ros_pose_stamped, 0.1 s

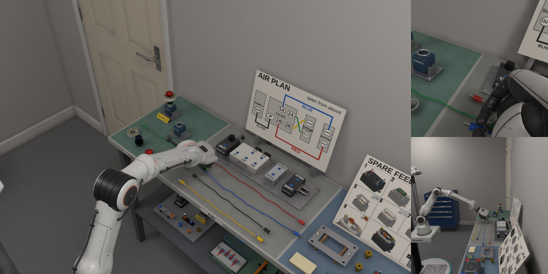R 764 237 36, 1 37 -93, 100 0 1, 0, tips 24 52 154, 26 78 156, 9 63 90, -14 59 80, -31 59 73. Base. Camera -128 -658 1307, 55 51 -66, 67 -75 -1
pose: {position: {x: 0.7637, y: 0.2371, z: 0.0355}, orientation: {x: -0.693, y: -0.695, z: -0.137, w: 0.133}}
gripper: {position: 0.0000}
thumb: {thumb_x: 0.0245, thumb_y: 0.0518, thumb_z: 0.1543}
index: {index_x: 0.0261, index_y: 0.0777, index_z: 0.1565}
middle: {middle_x: 0.0092, middle_y: 0.0634, middle_z: 0.0897}
ring: {ring_x: -0.0144, ring_y: 0.0594, ring_z: 0.0803}
little: {little_x: -0.0310, little_y: 0.0592, little_z: 0.0727}
base: {forward: 0.0000, left: 0.0000, turn_left: 0.000}

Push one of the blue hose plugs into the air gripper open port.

pose: {position: {x: 0.7657, y: 0.1935, z: 0.0636}, orientation: {x: -0.688, y: -0.711, z: -0.111, w: 0.093}}
gripper: {position: 0.0001}
thumb: {thumb_x: 0.0265, thumb_y: 0.0648, thumb_z: 0.1483}
index: {index_x: 0.0291, index_y: 0.0657, index_z: 0.1495}
middle: {middle_x: 0.0092, middle_y: 0.0643, middle_z: 0.0894}
ring: {ring_x: -0.0144, ring_y: 0.0614, ring_z: 0.0793}
little: {little_x: -0.0304, little_y: 0.0592, little_z: 0.0723}
